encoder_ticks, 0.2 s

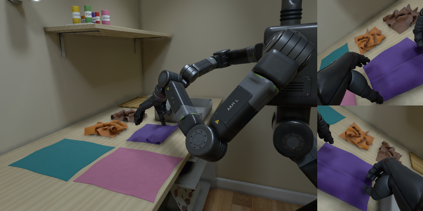R joints 84 39 -98 109 43 -63 86, 502 -89 883, 0 16 -99, 100 1 0, 20, tips 15 30 124, 21 64 125, 4 64 125, -13 64 122, -27 67 109. L joints 36 17 -35 109 17 -92 44, 502 78 883, 0 -15 -99, -100 -1 0, 96, tips 15 9 124, 21 -104 125, 4 -104 125, -13 -105 122, -28 -100 104. Torso joints 295. Base. Camera 77 939 1191, 40 -89 -24, -91 -41 -2
3001,2487,933,3289,2536,1329,3029,20,15,30,124,21,64,125,4,64,125,-13,64,122,-27,67,109,2459,2237,1648,3284,2239,1006,2550,96,15,9,124,21,-104,125,4,-104,125,-13,-105,122,-28,-100,104,295,0,0,2048

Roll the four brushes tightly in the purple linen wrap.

2994,2489,933,3296,2528,1331,3037,47,15,14,124,21,79,125,4,79,125,-13,78,122,-27,81,109,2449,2238,1648,3292,2238,1009,2555,91,15,5,125,21,-101,125,4,-101,125,-13,-99,122,-28,-99,106,295,0,0,2048
